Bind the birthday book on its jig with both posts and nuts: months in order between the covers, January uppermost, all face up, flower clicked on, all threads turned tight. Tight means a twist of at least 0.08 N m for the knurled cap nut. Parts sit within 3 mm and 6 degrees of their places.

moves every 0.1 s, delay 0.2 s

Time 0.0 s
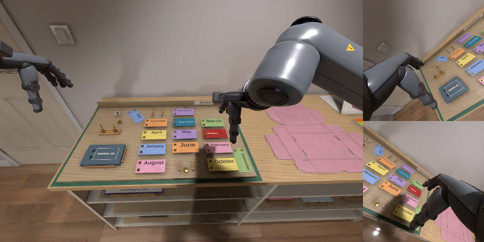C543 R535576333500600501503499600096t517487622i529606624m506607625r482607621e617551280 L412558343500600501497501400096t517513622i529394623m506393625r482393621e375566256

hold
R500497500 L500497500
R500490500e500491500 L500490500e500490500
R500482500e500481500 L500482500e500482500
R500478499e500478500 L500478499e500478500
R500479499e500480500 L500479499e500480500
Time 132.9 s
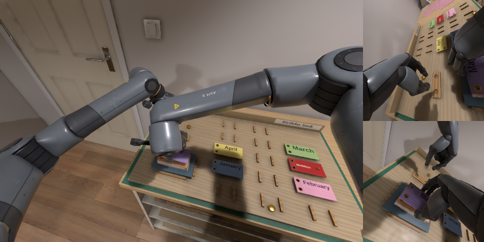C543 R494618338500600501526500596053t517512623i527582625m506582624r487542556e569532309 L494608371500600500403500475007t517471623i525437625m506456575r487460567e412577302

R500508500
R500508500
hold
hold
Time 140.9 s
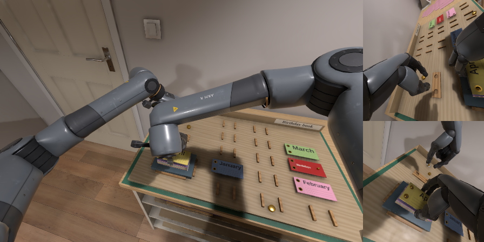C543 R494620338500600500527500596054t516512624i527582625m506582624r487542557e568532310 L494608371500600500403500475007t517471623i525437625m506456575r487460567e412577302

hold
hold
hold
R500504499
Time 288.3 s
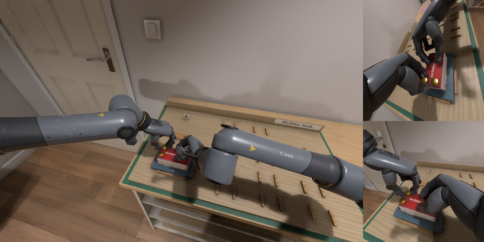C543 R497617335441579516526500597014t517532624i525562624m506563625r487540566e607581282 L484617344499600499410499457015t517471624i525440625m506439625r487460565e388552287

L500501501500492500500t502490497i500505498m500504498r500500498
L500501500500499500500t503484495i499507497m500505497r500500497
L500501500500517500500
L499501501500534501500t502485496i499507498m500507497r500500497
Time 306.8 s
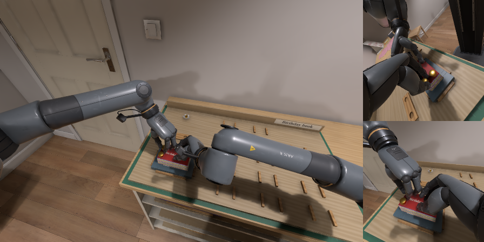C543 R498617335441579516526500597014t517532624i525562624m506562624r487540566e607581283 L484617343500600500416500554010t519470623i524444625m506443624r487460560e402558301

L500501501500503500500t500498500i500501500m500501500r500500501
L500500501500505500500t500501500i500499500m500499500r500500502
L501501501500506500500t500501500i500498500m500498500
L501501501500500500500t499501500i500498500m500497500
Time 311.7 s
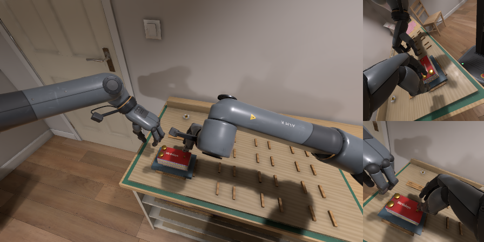C543 R506607337467594508526501597014t517532624i525562624m506562625r487540566e604570291 L471606342500600500402500519024t517474624i525433625m506433625r487460566e388548287

R502498502499500497500 L494498500
hold
hold
hold
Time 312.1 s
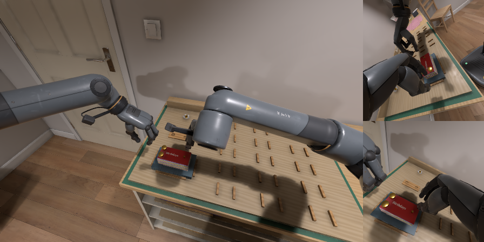C543 R507606338475597506526500596014t517532624i525562624m506562625r487540566e602567294 L467604341500600500400500509024t517474624i525433625m506433625r487460566e384545281

hold
Rt500496501i501506502m500497498
Rt499483502i501519503m500487487
Rt500468501i503529502m500482470
Rt500463498i503536498m500485459
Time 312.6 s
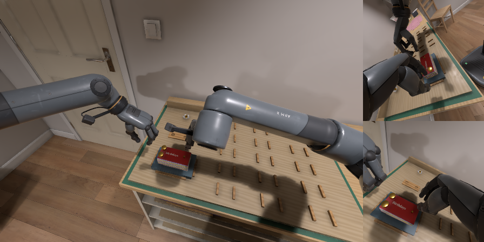C543 R507606338475597507526500597015t517531624i525563625m506562624r487540566e601567294 L467605341500600500400500509024t517474624i525433625m506433625r487460566e385545281

Rm500493468
Rt500482496i501515497m500500480
Rm500501491
hold
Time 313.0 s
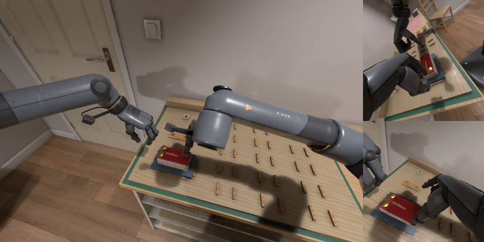C543 R507606338475597507526500597063t517493624i529602625m506543581r487540566e601567294 L467605341500600500400500509024t517474624i525433625m506433625r487460566e384545281

hold
Lt500503501i501495502m500503498
Lt500514502i502483503m500514488
Lt500528501i503471501m500523469
Lt500533498i503468498m500520457
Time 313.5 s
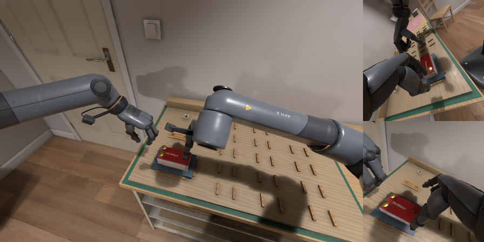C543 R507606338475597507526500597070t517487622i529603624m506544575r487540566e601567294 L467605341500600500400500509025t517474624i525432625m506434624r487460566e384545281

Lt500527496i502478496m500509464
Lm500502482
Lm500500495
Lm500500497
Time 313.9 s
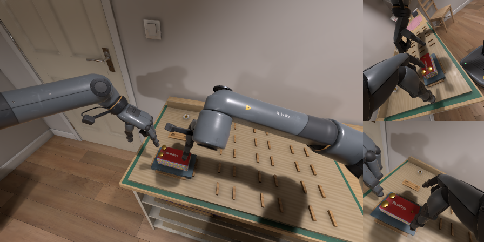C543 R507606338475597507526500597070t517487622i529603624m506544575r487540566e601567294 L467605341500600500400500509056t517502625i528402626m506457588r487460566e384545281

Li500499500
hold
hold
hold
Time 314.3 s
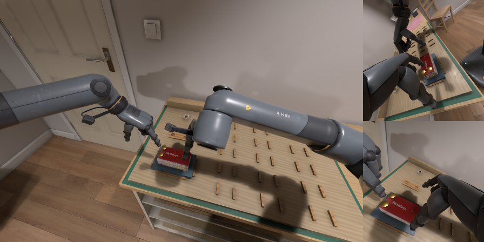C543 R507606338475597507526500597070t517487622i529603624m506544575r487540566e601567294 L467605341500600500400500509070t517512622i529395624m506457575r487460566e384545281

hold
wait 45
R501501507500499499500t500505502i499495501 L500499501498498499500t500489502i499509502
R501502516t500510502i499490501 L501498503496496497500t500484501i498515502
R500504529500497498500t500511501i499490500 L501498506493494495500t500483497i498515500
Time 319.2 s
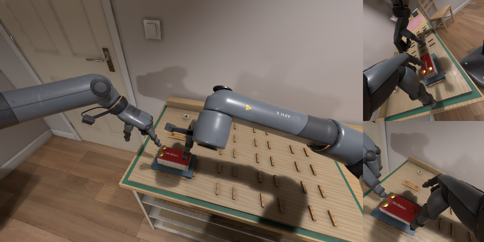C543 R507606339475597506526500597070t517487622i529603624m506544575r487540566e601567294 L467605341500600500400500509070t517512622i529395624m506457575r487460566e384545281

R500506540500495496500t500512501i499492499 L501499507490491493500t500488493i499510496
R501507548499493495500i499493494 L501499507488490492500t500488486i499509490
R501508552499492495500i499489487e484501511 L501498507487489492500t500489487i499511485
R500508554500491494500t500502497i499488485e482502512 L500498507487489491500t500489491i499511488
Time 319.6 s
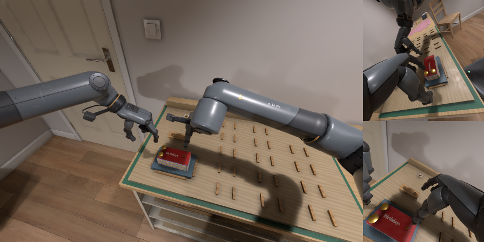C543 R508608353480598505520500598051t517500625i528591625m506544575r487540566e599566296 L468604343509599488400509498042t517493619i527412623m506457575r487460566e385547282

R500508554500491494500t500505492i499490488e479500513 L500499506487489491500t500490496i499510493
R500507554500490494500t500510486i499490495e475499514 L500499506487489491500t500490499i499510498
R500508553500490493500t500511485i499490498 L500499506487488491500t500489499i499511499
R501509554500491494500t500510490i499489500 L500499505488488491500t500497500i500501499
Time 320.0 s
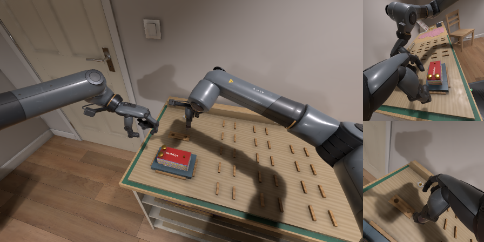C543 R508611376488599501507500600037t517507621i527576609m506544575r487540566e591566302 L468603345525593472404519479022t517480608i526426610m506457575r487460566e385550283

R500509553501493495500t500510495i499495500 L500499505488489491500t501500499i500503498m500500499r500500499e499503499
R500512546501494496500t500510499i499496500 L500500505487489491500t500504500i499504500m500499500r500500501e499505499
R500517537501495497500t500511500i500498500 L500500505487489491500t501500500i499504501e498514496
R500521523t500499500i500497499m500500499 L500500504487489491500t500497500i500504501m500500501r500500501e496521492
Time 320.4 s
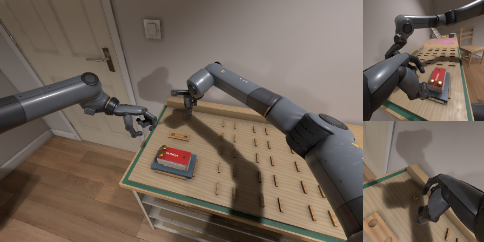C543 R509614396497600499496501600020t517518608i526565609m506544575r487540566e576565308 L469602347541583462412525461013t517474608i526431608m506457575r487460566e385552283

R500523511t500497500i500499500m500499500 L500499503487489491500t500496500e497521492
R500522503t500501499 L501500503487489491500t500496500i500502500e497521491
R500517501t500503500 L501500504487488492500t500501500e497522489
R500509500t500505500 L500501504487489492500t500496499i499505498m500500498r500500498e498523489
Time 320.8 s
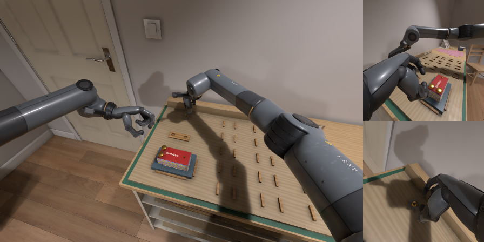C543 R510623407500600499491501600014t517523608i525563608m506544575r487540566e564566310 L470601349558568455423527442010t518473607i525437609m506456575r487460567e384559280

Rt500500499i500499500m500501500 L500500503487489491500t499500500i500501500m500500499r500500499e498521488
Rt501502499i500497499m500501499 L500500503487488491500t500499499i500502499e498521486
Rt500502500i500501500m500501500 L501500503487488491500t500500501i500497501m500500501r500500501e499522486
Rt500501500i500499500 L501501503488489491500e500521486
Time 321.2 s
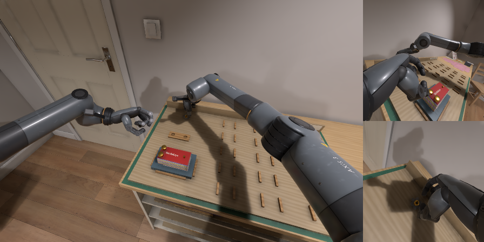C543 R510627407500600500491500600010t517527607i525563609m506544575r487540566e563568310 L470601351575548455440521423005t517470607i525440608m506456574r487460566e383569276

Rt500502501i500502501 L501500503488489491500e501521485
Rt500501500 L501500503487489491500t500499500e501521483
Ri500501500 L502500503487489491500e502521484
L502500503487489491500e503520484
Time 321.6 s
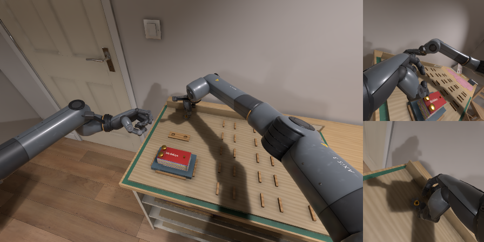C543 R510627407500600500491500600009t517528607i525562609m506544575r487540566e563568310 L471600352586531461455514412007t517470608i525438609m506456575r487460567e383578269

L502499504487489491500
L502500504488489492500e501510488
L502499504490490493500e502511489
L502499502492493494500
